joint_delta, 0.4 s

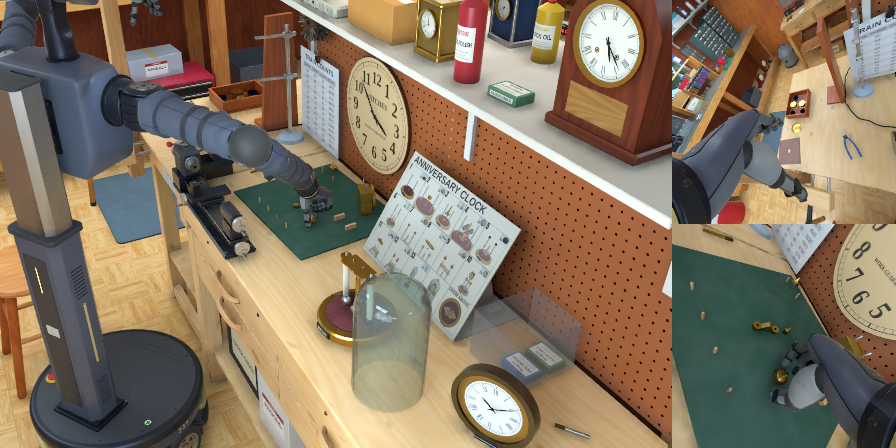R joints 85 100 -124 106 72 -15 8, 373 -505 23, 0 0 -100, 99 12 0, 23, tips 15 20 124, 15 73 126, 6 43 74, -10 40 66, -21 39 59. L joints 108 43 -71 102 78 -99 56, 540 176 456, 0 0 -100, -100 0 0, 96, tips 15 12 123, 21 -106 124, 4 -106 125, -13 -107 122, -28 -104 102. Torso joints 720. Base. Camera -1114 -1381 1111, 74 40 -54, 48 -88 0

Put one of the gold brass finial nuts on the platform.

R500500499500500500500492t500505500i500495500m500500500r501500500l500500500 L500499500500500500500500 B500500500
